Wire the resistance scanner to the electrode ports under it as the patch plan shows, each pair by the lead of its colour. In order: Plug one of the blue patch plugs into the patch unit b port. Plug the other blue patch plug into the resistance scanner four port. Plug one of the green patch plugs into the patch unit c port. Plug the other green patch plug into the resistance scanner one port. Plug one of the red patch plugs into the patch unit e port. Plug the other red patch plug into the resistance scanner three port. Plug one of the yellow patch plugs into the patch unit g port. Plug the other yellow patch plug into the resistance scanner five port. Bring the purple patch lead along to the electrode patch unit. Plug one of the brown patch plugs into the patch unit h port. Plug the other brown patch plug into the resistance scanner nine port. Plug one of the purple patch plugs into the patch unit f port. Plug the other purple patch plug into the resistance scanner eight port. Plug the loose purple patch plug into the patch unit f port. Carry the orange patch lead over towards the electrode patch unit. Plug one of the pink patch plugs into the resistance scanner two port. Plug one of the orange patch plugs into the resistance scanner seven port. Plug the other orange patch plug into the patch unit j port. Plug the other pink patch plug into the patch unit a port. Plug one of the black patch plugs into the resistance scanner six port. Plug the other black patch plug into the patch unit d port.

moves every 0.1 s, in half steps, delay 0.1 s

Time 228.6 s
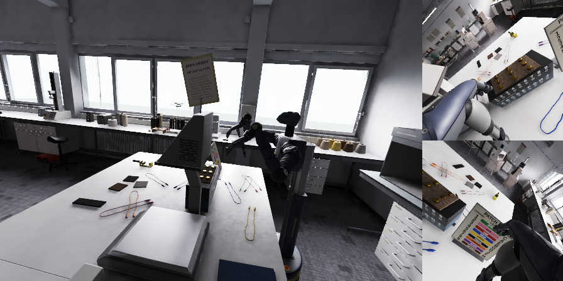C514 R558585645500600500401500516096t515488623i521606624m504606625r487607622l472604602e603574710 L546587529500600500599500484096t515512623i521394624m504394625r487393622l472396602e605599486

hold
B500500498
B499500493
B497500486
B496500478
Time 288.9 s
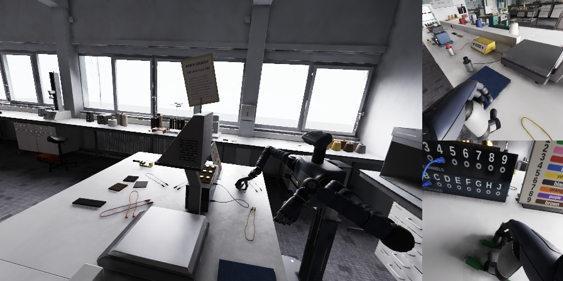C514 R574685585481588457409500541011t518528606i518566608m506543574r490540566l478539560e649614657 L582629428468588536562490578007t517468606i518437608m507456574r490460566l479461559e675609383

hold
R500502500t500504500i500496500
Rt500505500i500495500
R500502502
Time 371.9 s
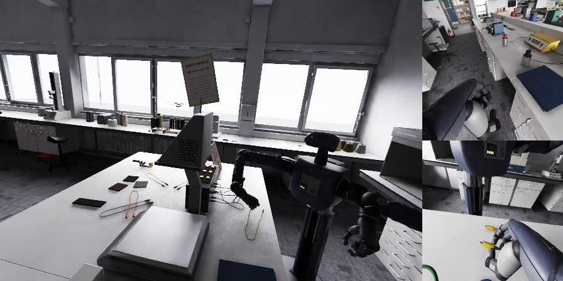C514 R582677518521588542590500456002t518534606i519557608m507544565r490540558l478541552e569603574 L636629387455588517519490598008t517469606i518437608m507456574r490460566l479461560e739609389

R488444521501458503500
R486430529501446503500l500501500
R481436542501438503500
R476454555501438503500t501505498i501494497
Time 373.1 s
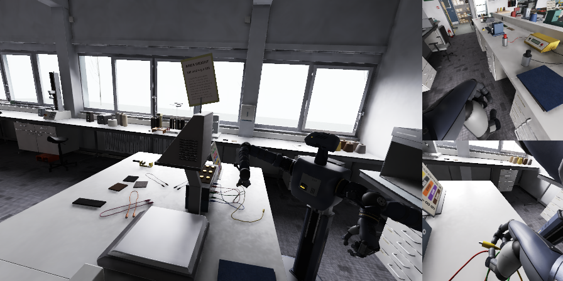C514 R562660556464589529571506570001t518535606i519557608m507545563r490543556l478542551e576593594 L636629387455588518519490598008t517469606i518437608m507456574r490460566l479461560e739608389

R458556555498440499500
R454564546497444498500e529526555
R447554534497458498500
R443536524498474499500e512522523
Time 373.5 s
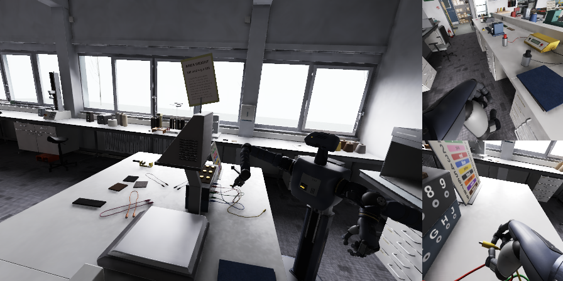C514 R552670568456589509534508594001t518535606i519557608m507545563r490543556l478542551e583598608 L636629387455588518519490598008t517469606i518437608m507456574r490460566l479461560e739608389

R443520516500488500500e506522515
R445510513
R448506512t501508496i501492496
R451506510t501507497i501493496
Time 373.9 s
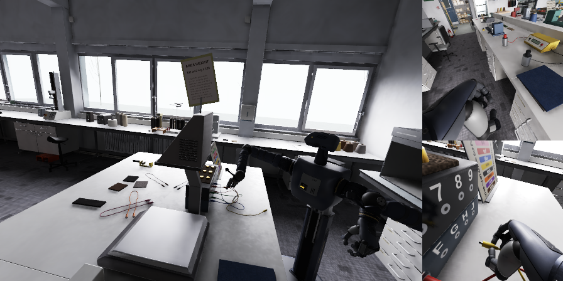C514 R541675571456590503523508597001t518535606i519557608m507545563r490543556l478542551e584602611 L636629387455588517519490598008t517469606i518437608m507456574r490460566l479461560e739608389

R459504507t501504498i500495498
R471502507
R484500505l501500501
Rm500499501r500500501
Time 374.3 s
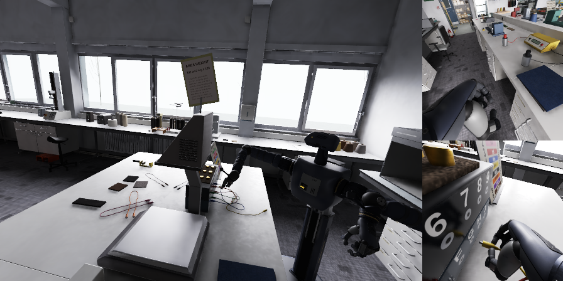C514 R531677573456590503523508597002t518534606i518557608m507545563r490543556l478542551e583602609 L636629387455588517519490598008t517469606i518437608m507456574r490460566l479461560e739608389

R500500500499500502500
hold
hold
R495500502
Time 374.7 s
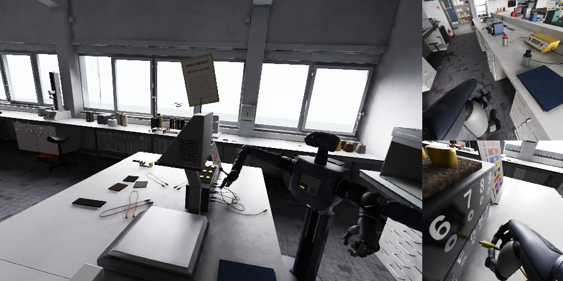C514 R530677573455589503523508597001t518534606i518557608m507545564r490543557l478542552e583602609 L636629387455588517519490598008t517469606i518437608m507456574r490460566l479461560e739608389

R487498502
R485498503e498510499
R487500502e502512505
R491502504
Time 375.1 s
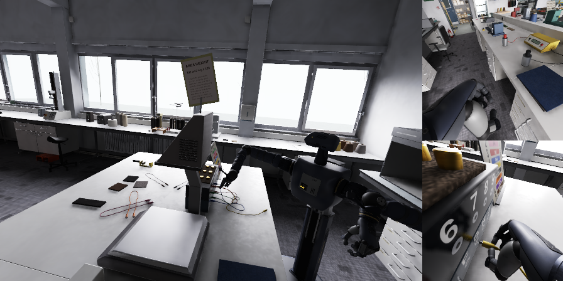C514 R528676574455589503523509597001t518534606i518557608m507544564r490543557l478542552e582603609 L636629387455588517519490598008t517469606i518437608m507456574r490460566l479461560e739608389

R492500502
hold
Rt501505498i501494497
R497500501t501506498i501493496m500500499r500500499
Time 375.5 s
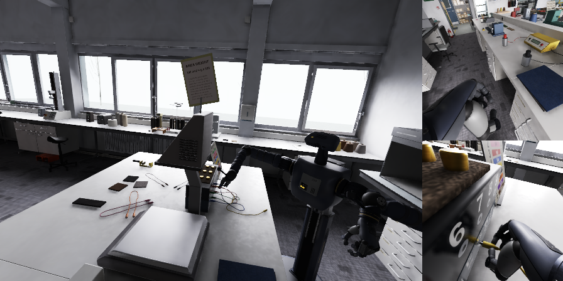C514 R527676574455589503523508597001t518534606i518557608m507544564r490543557l478542552e582604609 L637629387455588517519490598008t517469606i518437608m507456574r490460566l479461560e739608389

Rt501505498i501494496l500500499
R497500501t501508497i501492496
R495500502t502513494i503488493m500500501r500500501l500500501
R492500502t503519489i504483488r500500501
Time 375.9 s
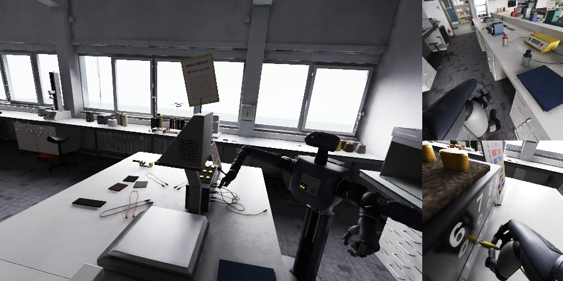C514 R527676574455589503523508597001t518534606i518557608m507544563r490543556l478542551e582604609 L637629387455588517519490598008t517469606i518437608m507456574r490460566l479461560e739608389

R490500501t504521487i505481486l501500500
R486502504m500501499r500500499
R484502505
R482500504
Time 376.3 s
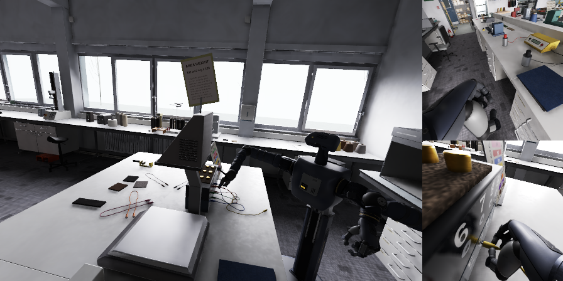C514 R526676574456590503523508597001t518535606i518557608m507545564r490543557l478542551e582604609 L637629387455588518519490598008t517469606i518437608m507456574r490460566l479461560e739608389

R479500504
R477502505
R477502505
R479500504
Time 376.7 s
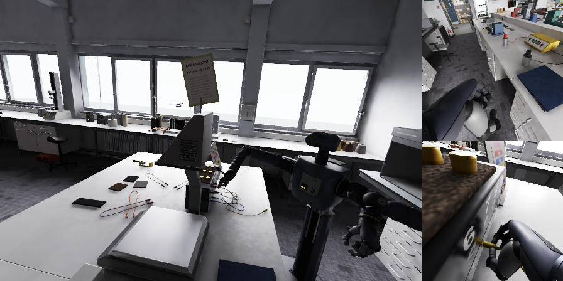C514 R524676575456590503523508597001t517535606i518557608m507545563r490543556l478542551e582604608 L637629387455588518519490598008t517469606i518437608m507456574r490460566l479461560e739608389

R478500506t504520487
hold
R485500506
R492500502
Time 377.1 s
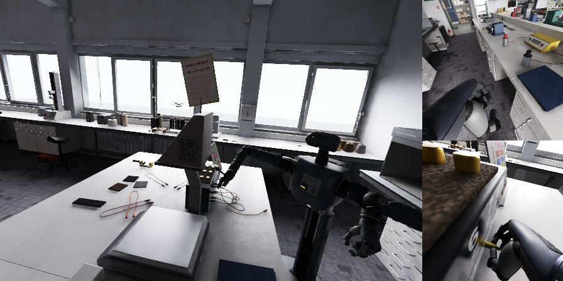C514 R524676575456590503523508597001t514536605i518557608m507545563r490543556l478542551e581604608 L637629387455588518519490598008t517469606i518437608m507456574r490460566l479461560e739608389

R494500503
hold
hold
R497500501t504515492i503484490
R498500499t501505497i501494497
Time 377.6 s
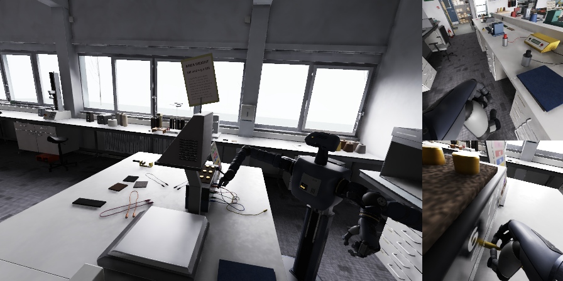C514 R524676575455589503523508597001t514536605i518557608m507545563r490543556l478542551e582604608 L637629387455588518519490598008t517469606i518437608m507456574r490460566l479461560e739608389

R498500499t500499500i500501500
R500500500t499498500i499502500
R508496498t500496502i500503500
R523492495t500496500i500503499
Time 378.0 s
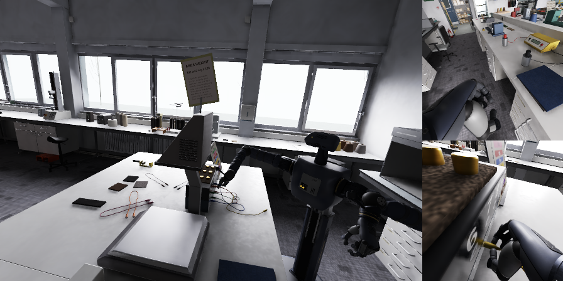C514 R524676575455589503523509597003t514534605i518559608m507545563r490543556l478542551e582604608 L636629387455588517519490598008t517469606i518437608m507456574r490460566l479461560e739608389

R556482490t500498499
R587474484t501500499i499503500m500499504r500498502l500499501
R602468477502506501500t502501500m500499506r500499504l500499503
R602464472503516499500i500501500m500500506l500499503
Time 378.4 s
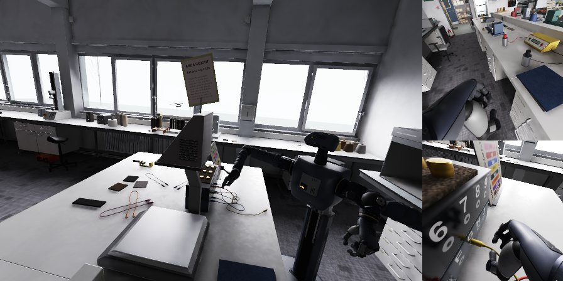C514 R535673572455589503523509597007t514531605i518562608m507545564r490542557l478542551e584604612 L636629387455588518519490598008t517469606i518437608m507456574r490460566l479461560e739608389

R583464466505536498500t502500501m500500506r500499507l501498506e478478465
R560464462509552496500m500499505l500499503e463466438
R545464461511560497500m500499504l500500503e463456427
R539468458508562498500r500500502l500500502e470454426
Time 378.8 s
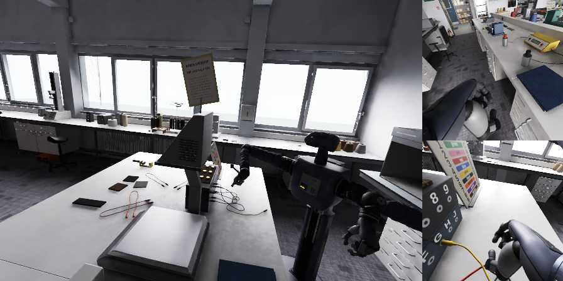C514 R553665566458589516545505589007t517532606i518563608m507544572r490541564l479539557e581600606 L637629388455588517519490598008t517469606i518437608m507456574r490460566l479461560e739608389

R542476448506562497500e474468431
R547484439504562497500e477484435
R552492431501562498500l501500501
R554498423501562498500
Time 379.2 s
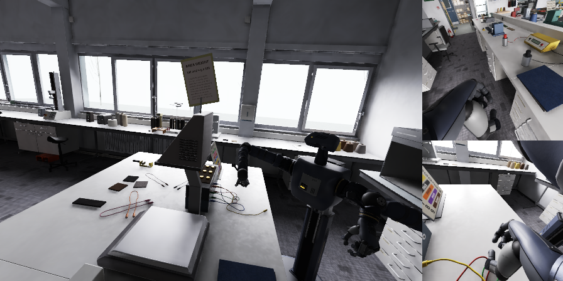C514 R563659556471588537580501560007t517531606i518563608m507544574r490541566l478539559e575593591 L637629387455588517519490598008t517469606i518437608m507456574r490460566l479461560e739609389

R556500419500562500500
R555502421498562499500
R557500422498562499500
R556502424498562499500
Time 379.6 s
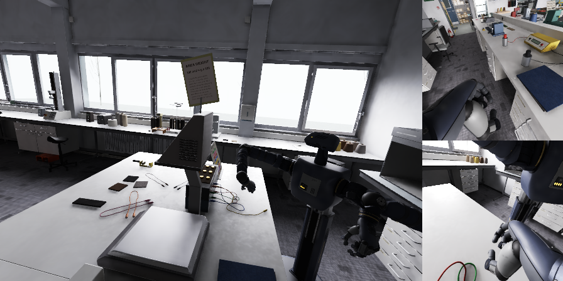C514 R576659540491588547598500519007t517531606i518563608m507544574r490541566l479539559e572594581 L636629387455588517519490598008t517469606i518437608m507456574r490460566l479461560e739608389

R552504426498562499500e497498485
R549510431498562499500e499500497
R540522444498562499500
R532534458498564499500
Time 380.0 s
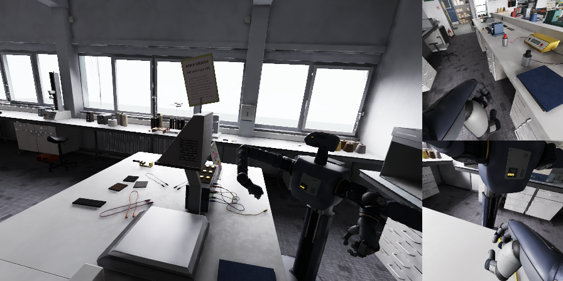C514 R588660524512588546597500474007t517531606i518563608m507544574r490541566l479539559e571594577 L636629387455588517519490598008t517469606i518437608m507456574r490460566l479461560e739608389

R525542468498564499500
R519546474500560500500
R515540481500550500500
R510528487497536501500
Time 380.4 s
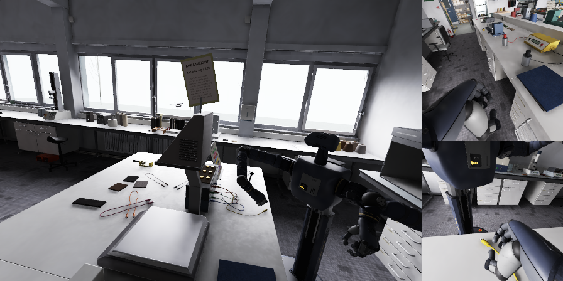C514 R595668516531588536575500434007t517531606i518563608m507544574r490541566l479539559e572598584 L636629388455588517519490598008t517469606i518437608m507456574r490460566l479461560e739608389

R506514494497520501500
hold
hold
hold
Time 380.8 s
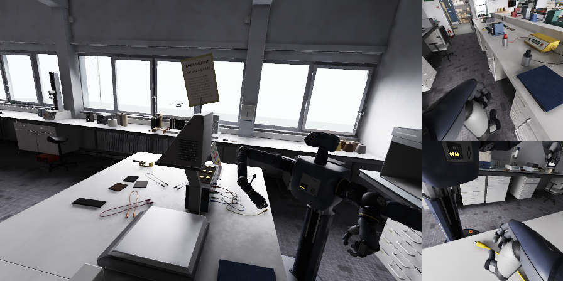C514 R597672514537588530563500422007t517531606i518563608m507544574r490541566l479539559e573600588 L636629387455588517519490598008t517469606i518437608m507456574r490460566l479461560e739608389

R526528498500508500500t500497500i499503500
R549556498500512500500
R544554504500508500500
R521540507
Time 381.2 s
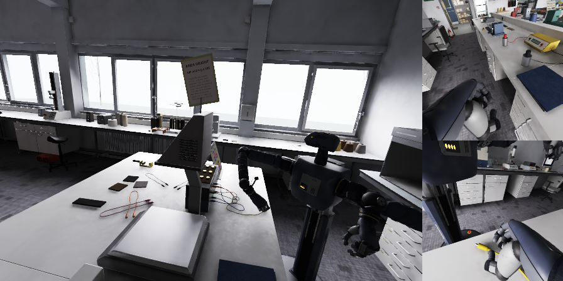C514 R602678514538588528559500419010t517529606i517565608m507544574r490541566l479539559e572603588 L636629387455588518519490598008t517469606i518437608m507456574r490460566l479461560e739608389

R507530504
R502522501
R500512500
R500506500
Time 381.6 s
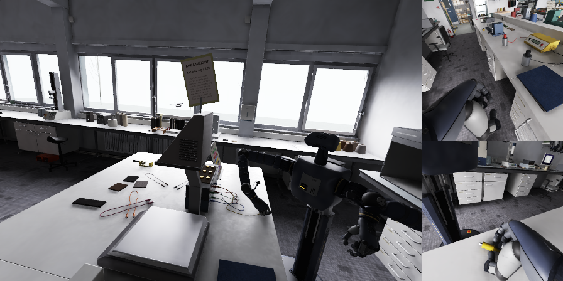C514 R605685514538588528558500419011t517529606i517566608m507544574r490541566l479539559e572606588 L636629387455588517519490598008t517469606i518437608m507456574r490460566l479461560e739608389

hold
hold
hold
Rt500505500i501495500
R500502500
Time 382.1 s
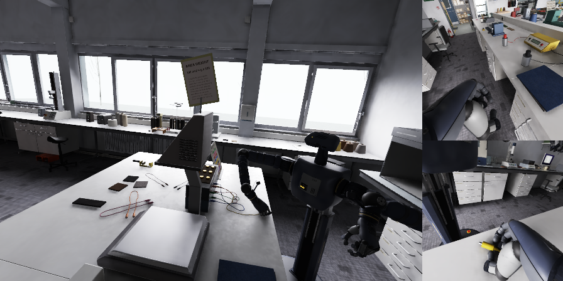C514 R605686514538588527558500419011t518529606i517566607m507544574r490541566l479539559e572606588 L636629387455588517519490598008t517469606i518437608m507456574r490460566l479461560e739608389

hold
Ri500496500
Ri500496500
Rt499501501i500496501
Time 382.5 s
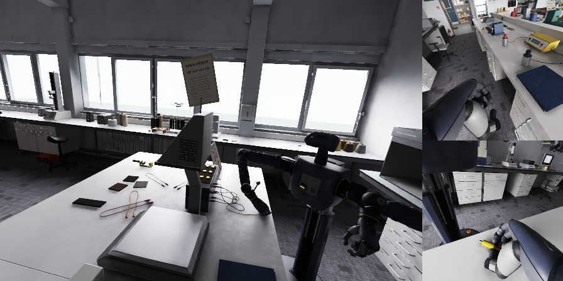C514 R605686514538588527558500419004t518533606i518560607m507544574r490541566l479539559e572606588 L636629387455588517519490598008t517469606i518437608m507456574r490460566l479461560e739608389

Rt500499500i500499500
R499500502t500503498i501497498m500500499r500500498l500500498
R501490503t500507496i501494496m500500497r500500497
R502478501l500500497
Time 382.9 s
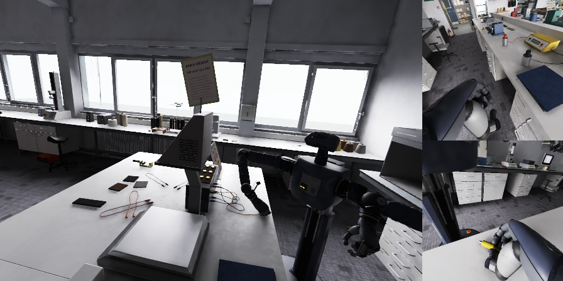C514 R605686514538588527558500419003t518533606i518558607m507544573r490541566l479539559e572606588 L636629387455588517519490598008t517469606i518437608m507456574r490460566l479461560e739608389

R500462500t500504499i500496499m500500497r500500497
R500454500t501503499m500500497r500500497l501501498
R500468500m500500497r500500497l501501498
R500488500m500500497r500500497l500501498
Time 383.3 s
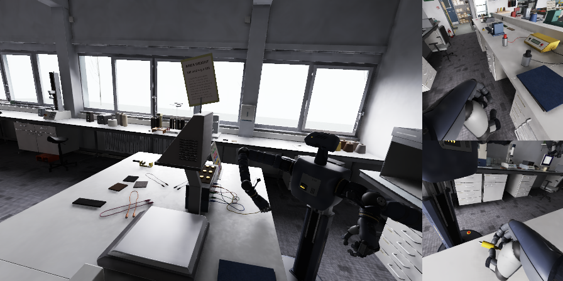C514 R605678514538588527558500419001t518534606i518558608m507544569r490540562l479540556e573603590 L636629387455588517519490598008t517469606i518437608m507456574r490460566l479461560e739608389

Rm500500497l500500498
Ri501497498m500500497r500501497l500500498
R500498500500498500500
R496486503502486501500m500501498l500501499e496486482
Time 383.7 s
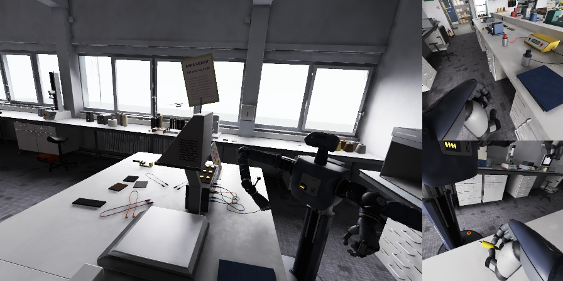C514 R605677514538588527558500419001t518534606i518557608m507544566r490541559l479540553e573602590 L636629387455588517519490598008t517469606i518437608m507456574r490460566l479461560e739608389

R490470506501472503500
R482452508503456504500t500503499r499501499l500501499
R475442511504444505500i500496498
R471442516504438505500t500505498i500495498r500501499
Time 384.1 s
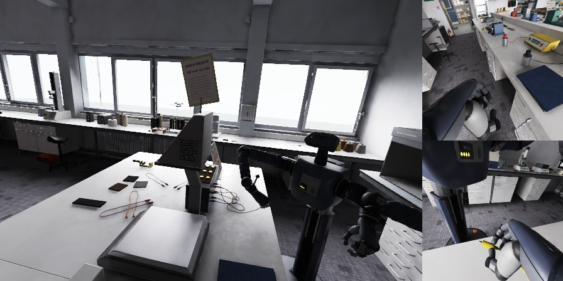C514 R602671516530589535573502432002t518534606i519558607m507545564r490542557l478541552e572598585 L636629387455588517519490598008t517469606i518437608m507456574r490460566l479461560e739609389

R463448521504436505500t501506497i501494497m500500499r500501499
R451462530502436505500t501507497
R440476538501436507500t501508496i501493496
R433486543501436507500i502492496e501484482
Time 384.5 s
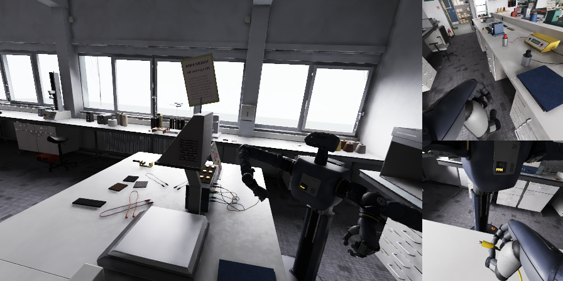C514 R593660521507589545596506472001t518535606i519557607m507545563r490543556l478542551e571592576 L636629387455588517519490598008t517469606i518437608m507456574r490460566l479461560e739609389

R428492547501436507500t501508496e502486492
R427494549501436507500t501509496i502491496e503490502
R426494551501436507500l500500499e504494514
R426494551501436507500e505494523
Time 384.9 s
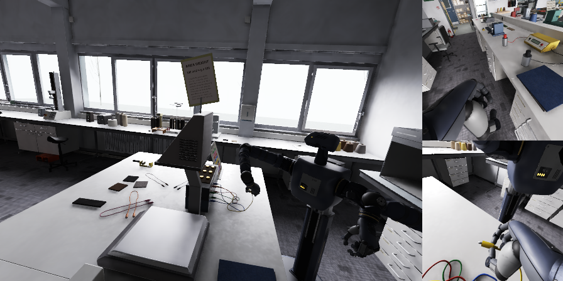C514 R577658531481589542598511519001t518535606i520557607m507545563r490543556l478542551e572590575 L636629387455588518519490598008t517469606i518437608m507456574r490460566l479461560e739609389

R426496551499436506500e509490530
R427494549499436506500e511496543
R434492546497436505500e514498549
R440492538495436504500e517496555
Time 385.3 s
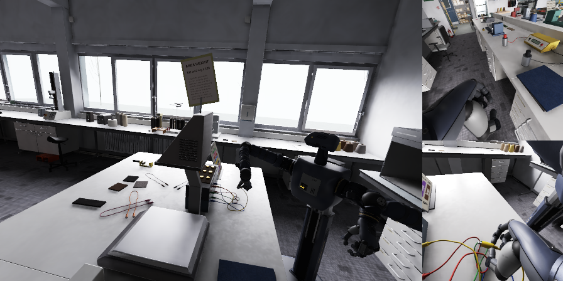C514 R560656541461588527577516561001t518535606i520557608m507545563r490543556l478542551e573589582 L636629387455588518519490598008t517469606i518437608m507456574r490460566l479461560e739608389

R445490533494436503500e522498560
R444490531495438502500
R438492530493442501500
R436494524495458502500
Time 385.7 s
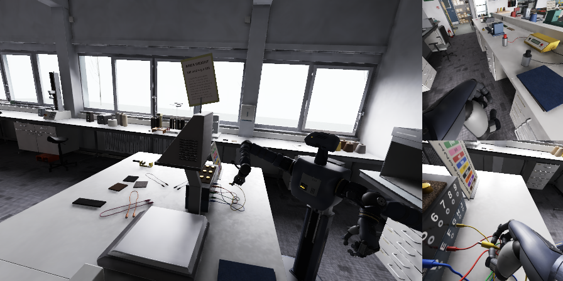C514 R547654547452588502541520589001t518535606i520557608m507545563r490543556l478542551e578589595 L636629387455588518519490598008t517469606i518437608m507456574r490460566l479461560e739608389

R439500519497478501500
R442502514500492500500
R447504509
R458502506t502508496i500493496
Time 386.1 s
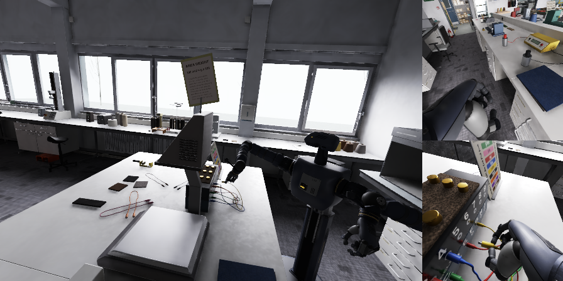C514 R534654551454588490522522595001t518535606i520557608m507545563r490543556l478542551e580591601 L636629388455588517519490598008t517469606i518437608m507456574r490460566l479461560e739608389

R471502507t502507497
R485500506t502506497i500495497
R496500503t501504498i500497498
hold
